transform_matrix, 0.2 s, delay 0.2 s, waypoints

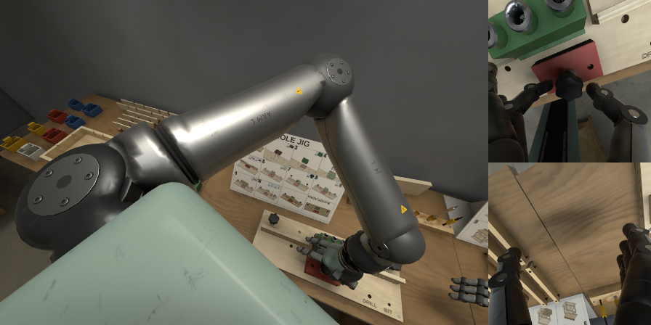R 518 -432 121, 0 0 -100, 0 100 0, 126, tips 0 -75 145, 23 74 147, 0 74 147, -23 74 147. L 342 -84 92, 0 -1 -100, -11 -99 1, 43, tips 0 31 144, 23 -91 138, 0 -30 147, -23 -91 138. Base. Head 42 53. Camera 111 46 730, 45 41 -80, 67 -75 0
right matrix: -1.000 -0.002 0.001 0.518 -0.002 1.000 0.001 -0.432 -0.001 0.001 -1.000 0.121; gripper: 0.126; thumb: 0.000 -0.075 0.145; index: 0.023 0.074 0.147; middle: 0.000 0.074 0.147; ring: -0.023 0.074 0.147
left matrix: 0.994 -0.112 0.003 0.342 -0.112 -0.994 -0.008 -0.084 0.004 0.007 -1.000 0.092; gripper: 0.043; thumb: 0.000 0.031 0.144; index: 0.023 -0.091 0.138; middle: 0.000 -0.030 0.147; ring: -0.023 -0.091 0.138
base: 0.000 0.000 0.000
head: 0.728 0.918

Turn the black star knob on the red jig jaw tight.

right matrix: -1.000 -0.001 -0.008 0.518 -0.001 1.000 -0.007 -0.432 0.008 -0.007 -1.000 0.121
left matrix: 0.985 0.170 0.004 0.342 0.170 -0.985 -0.006 -0.083 0.003 0.006 -1.000 0.092; gripper: 0.045; thumb: 0.000 0.032 0.144; index: 0.023 -0.102 0.130; ring: -0.023 -0.101 0.130
head: 0.727 0.918
